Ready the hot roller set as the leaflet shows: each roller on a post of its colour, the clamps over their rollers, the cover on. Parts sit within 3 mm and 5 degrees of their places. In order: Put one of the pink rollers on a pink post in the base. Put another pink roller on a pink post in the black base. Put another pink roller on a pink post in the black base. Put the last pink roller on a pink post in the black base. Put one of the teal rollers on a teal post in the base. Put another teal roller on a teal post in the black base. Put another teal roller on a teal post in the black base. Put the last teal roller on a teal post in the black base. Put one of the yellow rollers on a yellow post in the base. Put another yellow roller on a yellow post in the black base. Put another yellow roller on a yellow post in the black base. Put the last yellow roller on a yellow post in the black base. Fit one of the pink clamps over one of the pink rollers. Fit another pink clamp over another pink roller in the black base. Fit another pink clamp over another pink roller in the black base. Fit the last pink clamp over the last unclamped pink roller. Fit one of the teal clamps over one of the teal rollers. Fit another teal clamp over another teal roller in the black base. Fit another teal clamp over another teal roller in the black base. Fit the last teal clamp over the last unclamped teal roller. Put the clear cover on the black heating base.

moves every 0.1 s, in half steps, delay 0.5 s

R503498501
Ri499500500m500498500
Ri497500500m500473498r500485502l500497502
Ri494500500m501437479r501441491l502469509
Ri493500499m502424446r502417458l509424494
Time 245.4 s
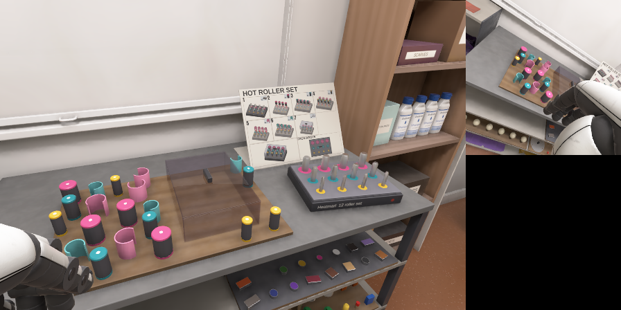C528 R460554265500600500488500599136t521485675i530648677m506649678r482650673l460647646e571478230

Rm503448440r503432425l510415454
Rm502480459r502471437l506449436
Rm501496485l501487453
Rm500499491l500502483
Rr501500497l501500495
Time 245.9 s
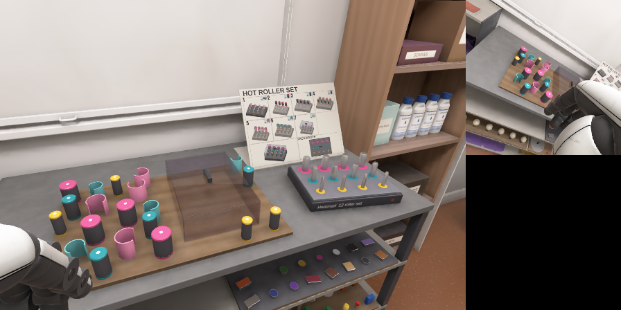C528 R460554266500600500488500599125t521485675i526648677m506614673r482623674l461636651e571478230

Rl501500497 B503499500
Rl501500497 B512498500
B524495500
Rl500501498 B535493500
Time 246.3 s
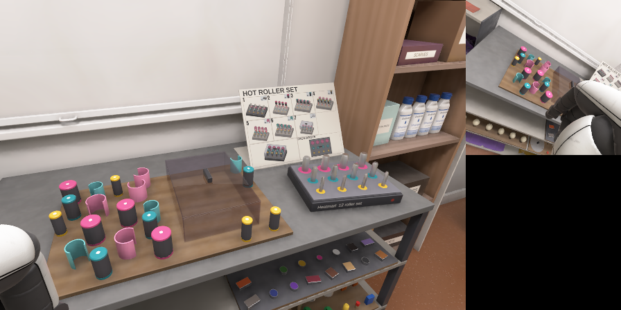C528 R460554265500600501488500599097t521484675i522643678m509562612r485557597l469554593e571478230

B545491500
B553490500
B559488501
B561488501
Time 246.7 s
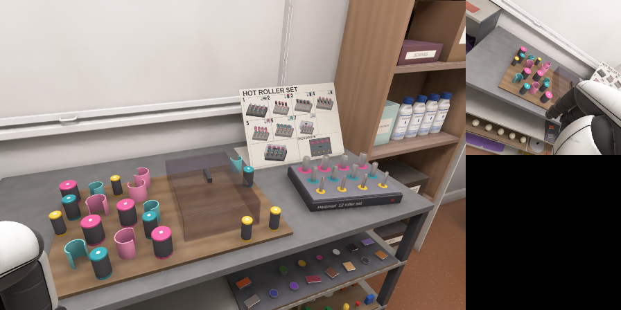C528 R460553267500600501488499599097t521484675i522643678m509562606r486557594l470554587e572478233

B563487500
B561488500
B557489500
B553490500
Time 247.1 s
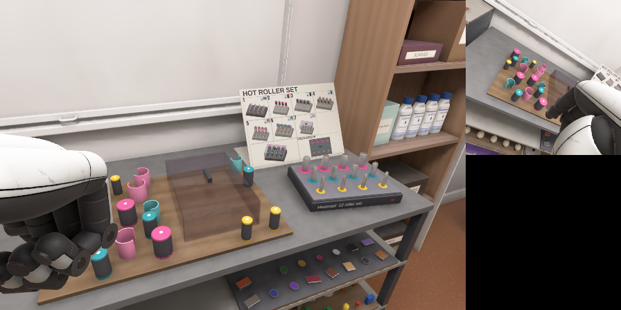C528 R461554287500600501488499599097t521484675i522643678m509562606r486557594l470555585e573478252

B545491500
B535493500
B523495500
B513497500
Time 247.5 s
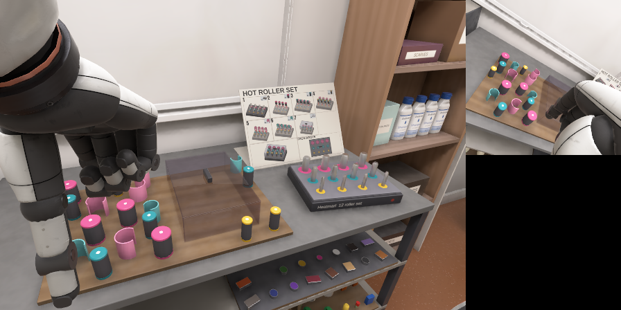C528 R463554315500600500487500599097t521484675i522643678m509562606r486557594l470555585e575478279

hold
hold
hold
hold
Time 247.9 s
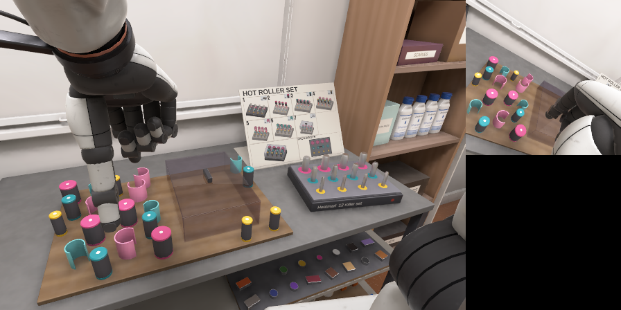C528 R464554335500600500487500599097t521484675i522643678m509562606r486557594l470555585e576478300

Ri500501500
R502504506t500506501i500496500
R502510510t500511501i500490500
R502514512t500514501i500488500
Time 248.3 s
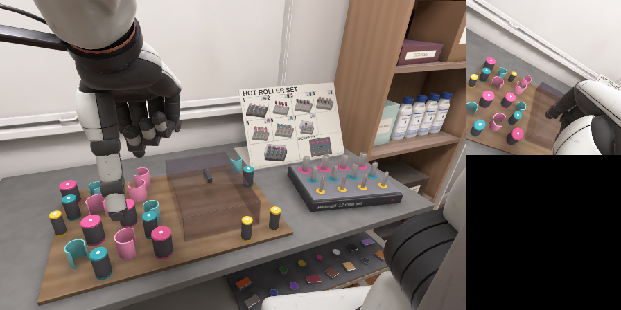C528 R465554338500600500487500599097t521484675i522643678m509562606r486557594l470555585e576478303

R501514513t500513500i500489500
R500518517t500512500i500488500
R502526523498502501500t500512500i500489500
R504530526t500513500i500489500
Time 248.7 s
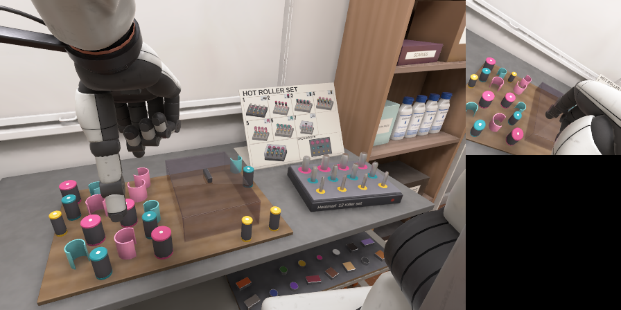C528 R465554338500600500487500599095t521486676i522642678m509562606r486557594l470555585e576478303

R501534530501502502500t500512500i500489500
R501534530503502501500t500510500i500488500
R501538530500504500500t500510500i500489500
R500540532t500510500i500495500
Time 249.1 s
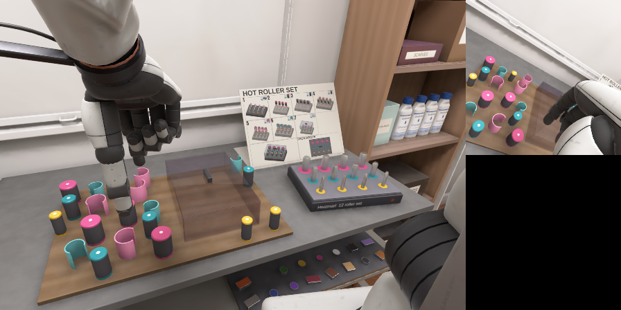C528 R464558341500600500487500599069t522504677i522625678m509562606r486557594l470555585e575478303

R500540534503502501500t500501500i500496500
R502540533503504501500t501512498i501484497m500500497r499501497l501501497
R500542534t499502500i499498500m500500499r499500500l501500500
R499542535501502502500t500508499i500494499m500500499r500500499l500500499
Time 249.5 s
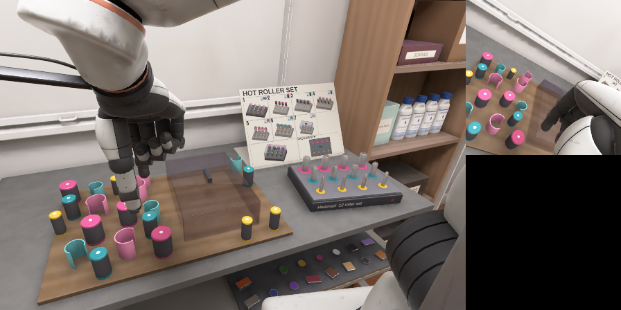C528 R464565347500600500489500599046t522519677i522610678m509562606r486557594l470555585e572477302

R500542534501504502500t499498501i499507501m500500502r500500501l500500501
R502542533
R501542530503502501500r500500501
R502538527503502501500
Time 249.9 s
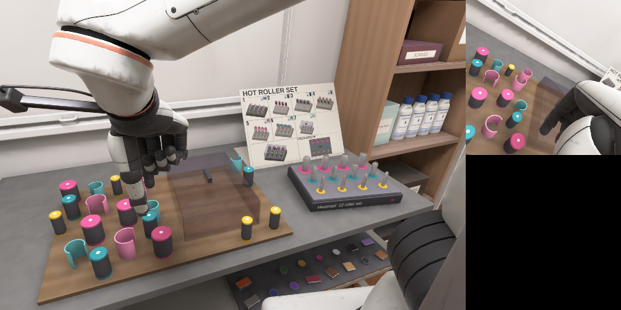C528 R464575354501600499491501600032t522527676i522600678m509562605r486557593l470556584e567477303

R500534523503502501500
R501532519
R501532514501502502500
R502528512
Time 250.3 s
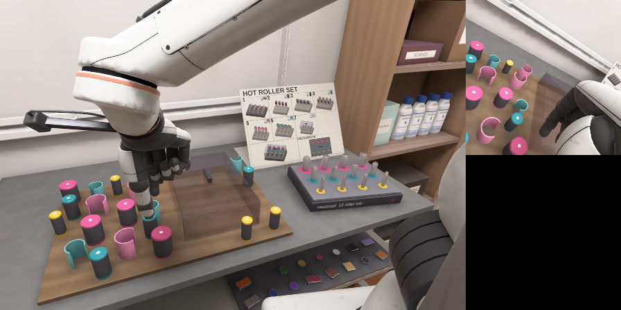C528 R463584362500600499493501600029t521531676i522601678m509562605r486557593l470556584e561477304

R502524512502502499500
R501518508
R501514504
R503512501
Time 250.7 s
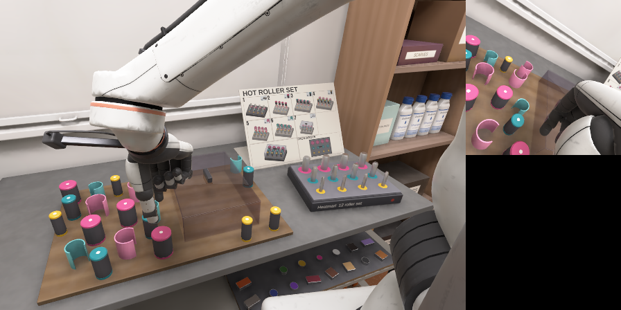C528 R463593367500600499494501600031t521530677i522603678m509562606r486557594l470556584e555478306

R503512501
hold
hold
R502498499
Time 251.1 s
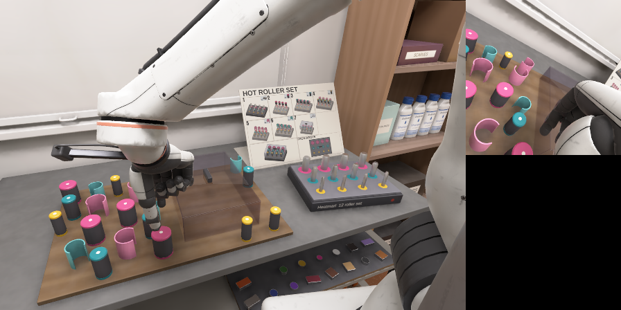C528 R463599370500600500496500600031t521530677i522603678m509562606r486557594l470556584e551478308

hold
hold
hold
hold
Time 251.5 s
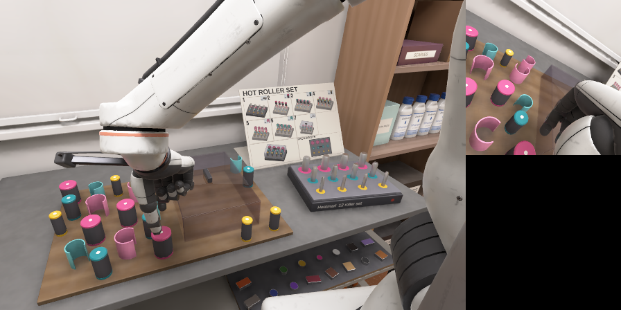C528 R463601370500600500496500600031t521530677i522603678m509562606r486557594l470556584e549479309

R504498500
hold
R502498499
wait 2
R500526504
R497552510
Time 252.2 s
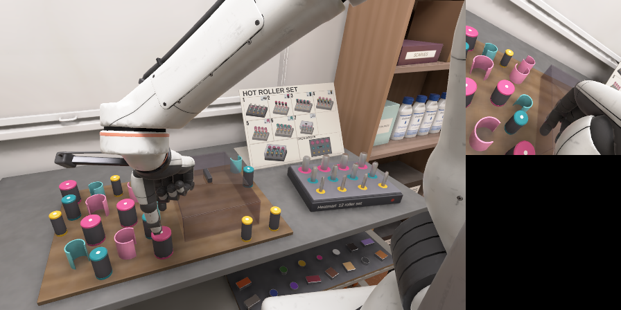C528 R463601370500600500496500600031t521530677i522603678m509562606r486557594l470556584e549479309

R498560507
R501554504
R504542500
R504528499
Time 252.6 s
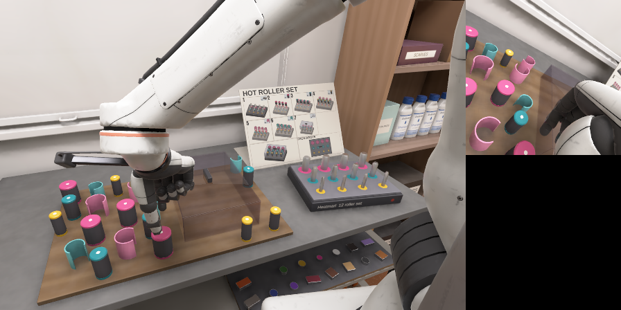C528 R463602370500600500496500600031t521530677i522603678m509562606r486557594l470556584e549479309

hold
R502502499
hold
Rt500504500i499498500
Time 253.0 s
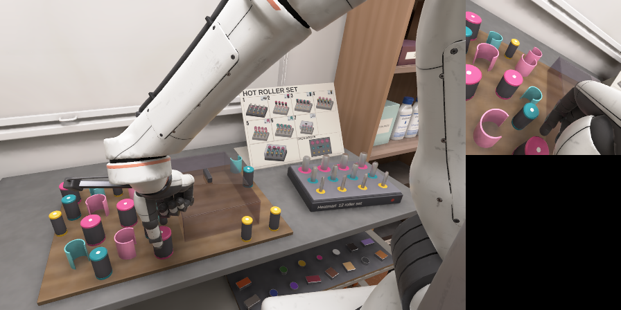C528 R462614371501600500496500600031t521530677i522603678m509562606r486557594l470556584e541481312

Rt500506500i499495500
Rt500506500i500495500
Rt500505500i500495500
Rt500499500i500495500
Rt500502499i500497499
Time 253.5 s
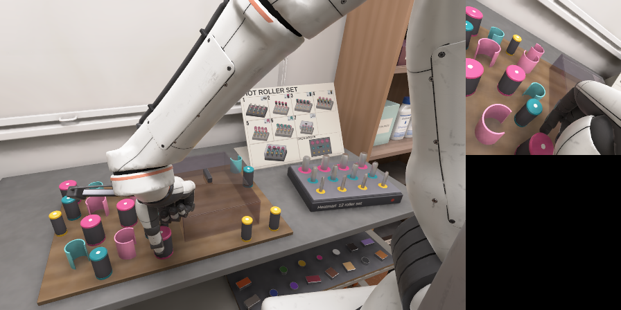C528 R462617371500600500496500600031t521530677i522603678m509562606r486557594l470556584e539482313

Rt501509498i501492498m500500497r500501497l501500498
Rt502516497i502488497m500499495r500500496l501500496
Rt502516497i502487497m500500495r500500496
Rt501515497i501486497m500500495r500500496l501501496
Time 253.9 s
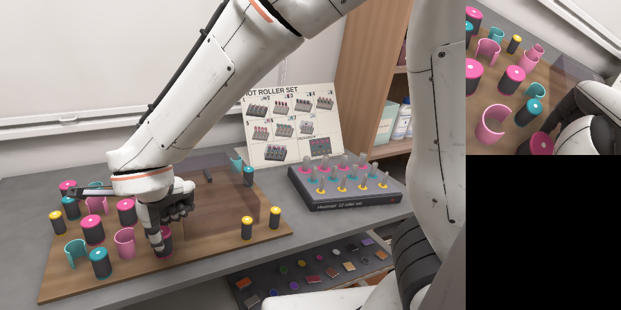C528 R462617371500600500496500600023t521535677i521599678m509561605r486557594l470556584e539482313

Rm500500495r500500496l501501496
Rm500500496r500501496
Rm500500496r500501496l500501497
R502494499m500500496r500501496l500501497
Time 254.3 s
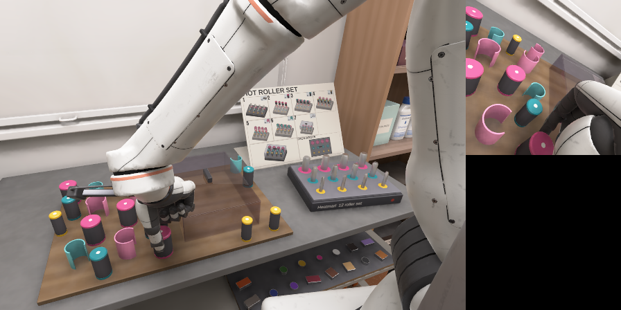C528 R462617371500600500496500600021t521537676i522597678m509561603r486557591l470556582e539482313

R500478500m500500496r499501496l500501497
R500458500m500501497l500501497
R502432499i502485497m500502497r499502498
R504410500
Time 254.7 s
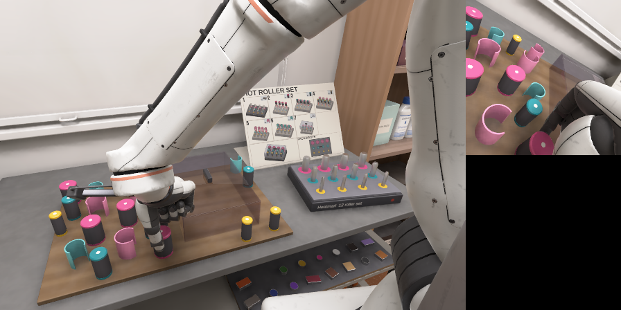C528 R462617371500600500496500600021t522537677i521597678m509561596r486557586l470557578e539482313

R516394509
R534396521t500514497m500501499r500502499l500501499
R568426542
R600464560
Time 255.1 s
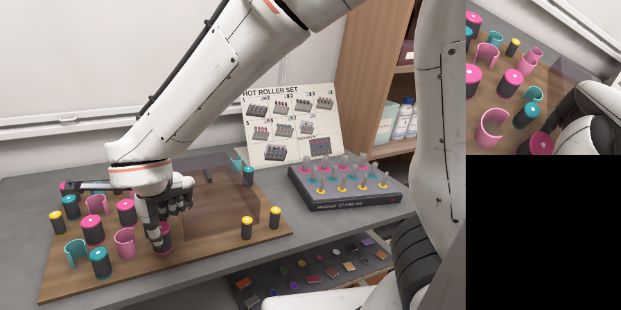C528 R462612371500600500496500600021t522537677i521597678m509562591r486558581l469558574e541481312

R617488570
R621494573
R620498572
R620498572
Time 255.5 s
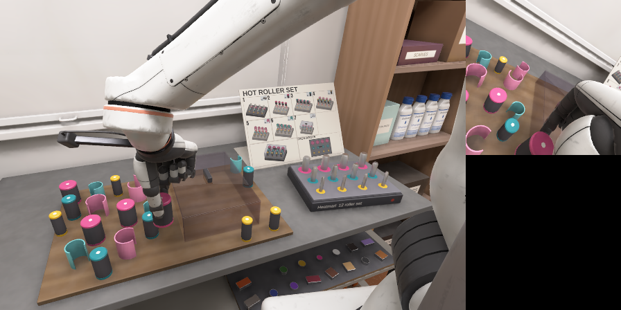C528 R465591373500600500496500600022t522537677i521597678m509564589r486560580l469559572e556478307

R622498571
R619498570
R622500571504502499500
R622500571
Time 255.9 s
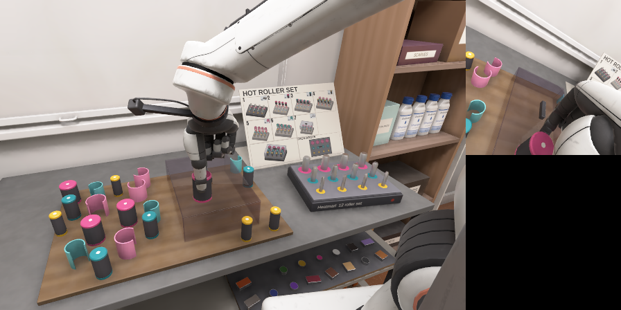C528 R489587387500600499495501600022t522537677i521597678m509564589r486561580l469560572e570477300

R624498572
R623498573
R623498573
R624500572t499514496
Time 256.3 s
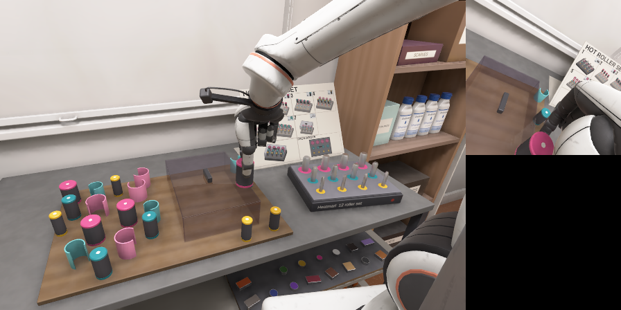C528 R514587402499600498495502600022t522537677i521597678m509564589r486561580l469560572e572478293

R624500572
R624500570
R624500570
R624502570
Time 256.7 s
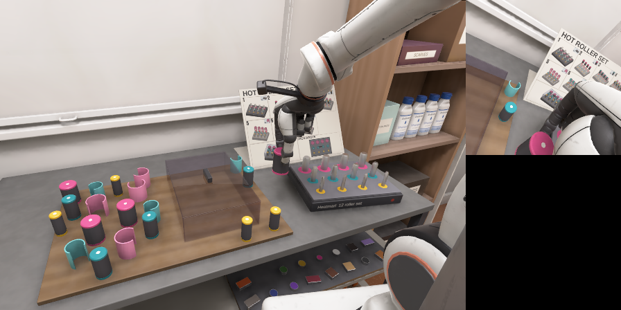C528 R540587418499600499495501600022t522537677i521597678m509564589r486561580l469560572e567477295

R619502570
R621500569
R618500568
R614502567
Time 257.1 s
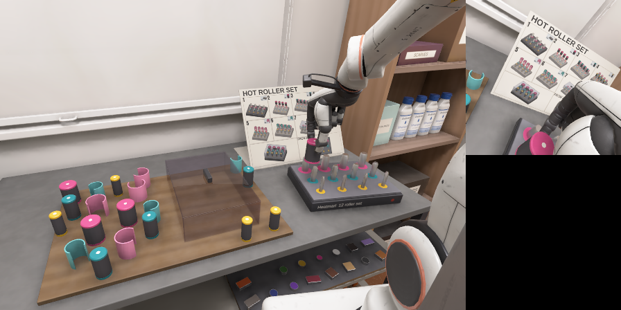C528 R566586433499600499495501600022t520537676i521597678m509564589r486561580l469560572e566477309

R600508558
R583512547
R552520529
R525522514
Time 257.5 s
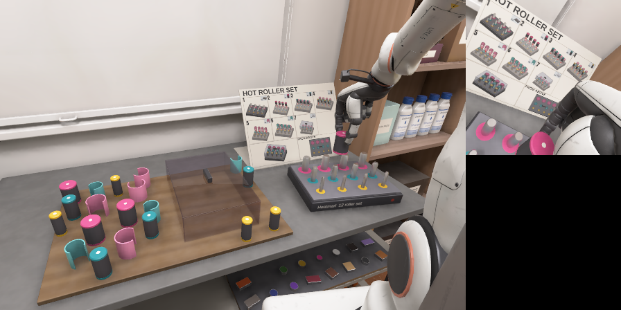C528 R592586448499600499495501600022t520537676i521597678m509564589r486561580l469560572e572480326

R510516503
hold
hold
hold
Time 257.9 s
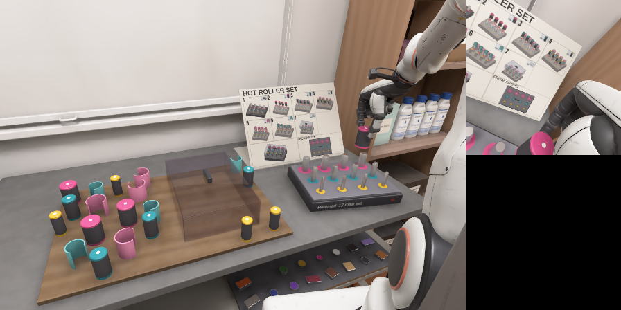C528 R614588461499600498495502600022t520537676i521597678m509564589r486561580l469560572e582487341

hold
hold
R497498497
hold
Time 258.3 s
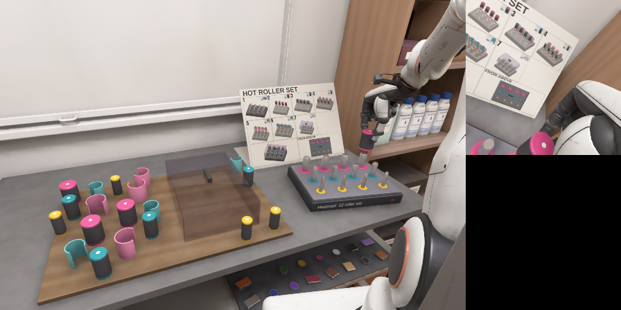C528 R617591463500600499496501600022t520537676i521597678m509564589r486561580l469560572e584489344

hold
R499496496t502514497
hold
R499500496
R500510496503500501500
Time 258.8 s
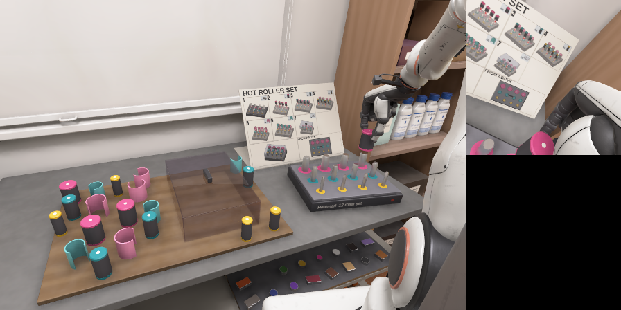C528 R617592463500600499496501600022t520537676i521597678m509564589r486561580l469560572e584489344

R502518493507500502500
R503516492
R500510496
R499508498
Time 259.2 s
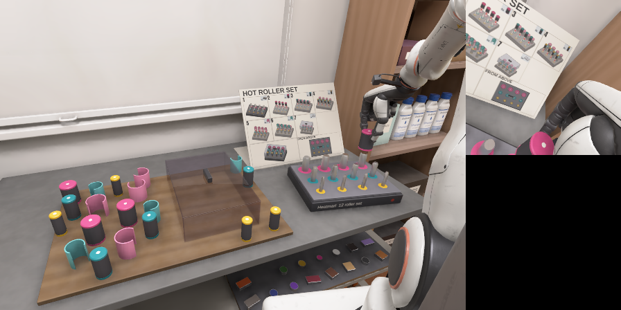C528 R617591463500600500496500600022t521537676i521597678m509564589r486561580l469560572e584489344

R499512498
R499522498
R499532498
R499540498
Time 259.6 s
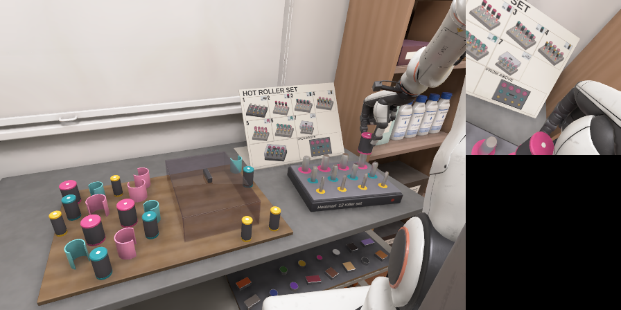C528 R617595462499600502496498600022t521537676i521597678m509564589r486561580l469560572e584489343

R499540496
R499534496
R499524498
R499512498
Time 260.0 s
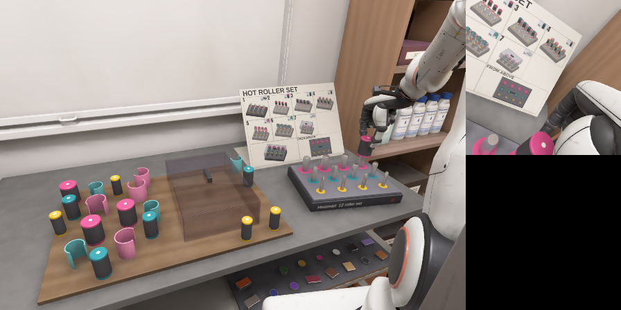C528 R617598463499600502496498600022t521537676i521597678m509564589r486561580l469560572e585490345

hold
R499498496
hold
Rt500511498i502489498
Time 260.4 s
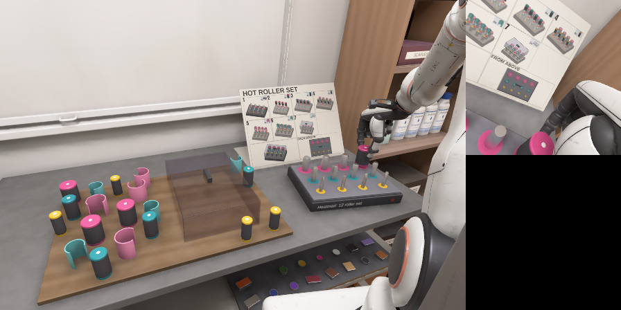C528 R617607463499600502495498600022t521537676i521597678m509564589r486561580l469560572e586492348

Rt500504499i501496499
Rt500499500i500501500
Rt500499500i500501500
Rt500498500i500501500
Rt500498500i500502500
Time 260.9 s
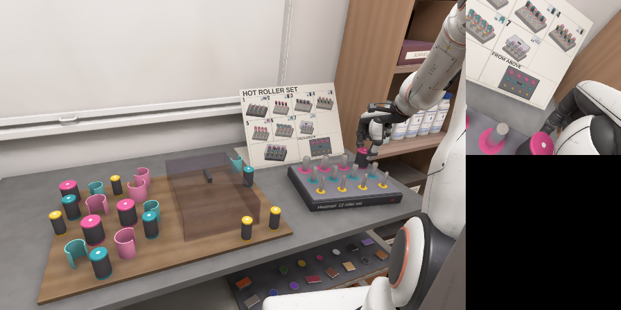C528 R617609463499600503496497600022t521537676i521597678m509564589r486561580l469560572e586492348

Rt500497500i500503500
hold
Ri500501500m500498507r500497504l501498505
Rm500497510r500495506l500498504
R499494498m500499512r500498508l501497508
R499478498m500500509r500499505l500500505
R497460497t500498501i500501500m500500503r500500503l500501504
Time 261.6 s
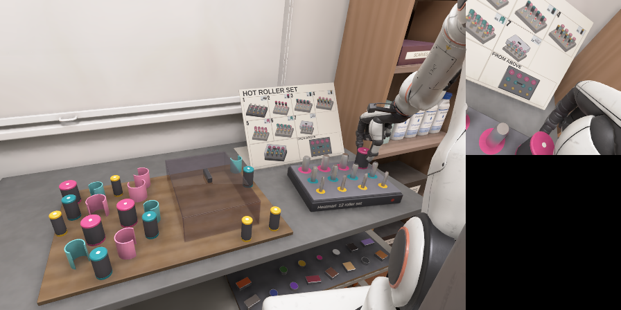C528 R617609463499600503495497600028t521534676i521601678m509564589r486561580l469560572e586492348

R474444489m500500503r500500503l500500502
R445438479497500499500t501498500r500500503l501500502
R410456466r500500503l501499502
R385480457496498500500m500500501r500500503
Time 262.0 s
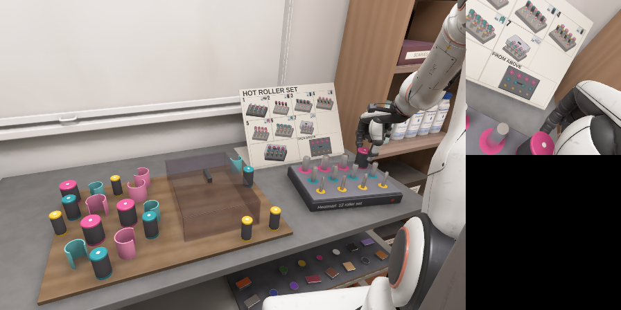C528 R617609463499600503495497600028t521532676i521602678m509561599r486557586l469557577e586492348

R370496452496496500500
R370498452l501499501
R372498453498496501500
R372498451498494501500
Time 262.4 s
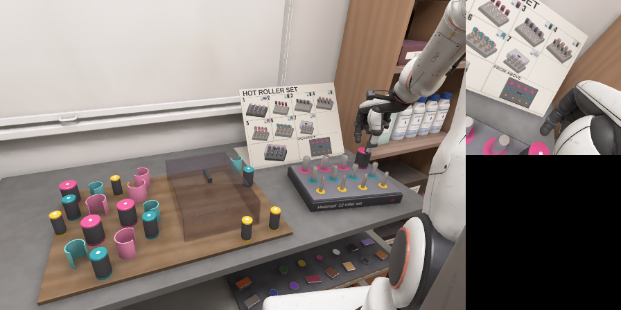C528 R611598460499600502496498600031t521530677i521603678m509561604r486557591l469557582e582488342

R374500452498494501500
R372500451497494503500
R372498453
R374498452499496503500
